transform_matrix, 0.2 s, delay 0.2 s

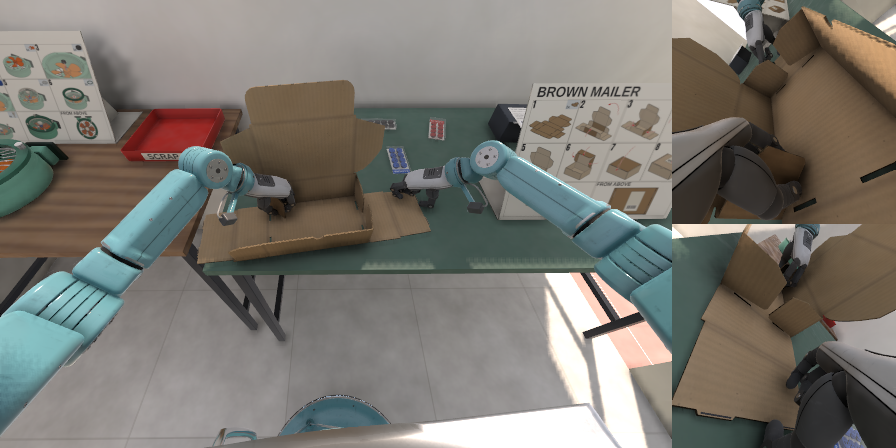R 607 -244 1, 19 6 -98, 41 90 13, 27, tips 16 17 108, 17 74 107, 6 44 75. L 597 98 16, 17 6 -98, -37 93 0, 0, tips 17 -38 122, 23 -54 118, 4 -50 112. Base. Camera 163 -7 511, 60 -5 -80, -9 -100 0
right matrix: -0.893 0.411 0.185 0.607 0.427 0.903 0.057 -0.244 -0.144 0.130 -0.981 0.001; gripper: 0.027; thumb: 0.016 0.017 0.108; index: 0.017 0.074 0.107; middle: 0.006 0.044 0.075
left matrix: -0.911 -0.375 0.170 0.597 -0.369 0.927 0.064 0.098 -0.181 -0.005 -0.983 0.016; gripper: 0.000; thumb: 0.017 -0.038 0.122; index: 0.023 -0.054 0.118; middle: 0.004 -0.050 0.112
base: 0.000 0.000 0.000

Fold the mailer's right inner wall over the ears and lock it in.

right matrix: -0.894 0.408 0.185 0.607 0.425 0.903 0.066 -0.235 -0.140 0.138 -0.980 0.017; gripper: 0.012; thumb: 0.021 0.021 0.106; index: 0.016 0.074 0.108
left matrix: -0.914 -0.373 0.163 0.597 -0.367 0.928 0.064 0.100 -0.175 -0.001 -0.985 -0.002; thumb: 0.016 -0.042 0.121; index: 0.022 -0.052 0.117; middle: 0.004 -0.049 0.112
